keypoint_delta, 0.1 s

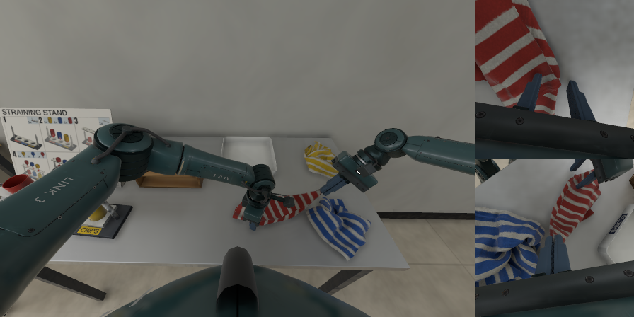R 272 449 337, -56 83 -8, -74 -46 50, 2. L 60 556 294, 0 100 0, -42 0 -91, 40. Base. Head 0 43. Camera 574, 0 68 73, 100 0 0

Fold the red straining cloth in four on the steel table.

R500500500503502498497498502 L500500500502500504498500496
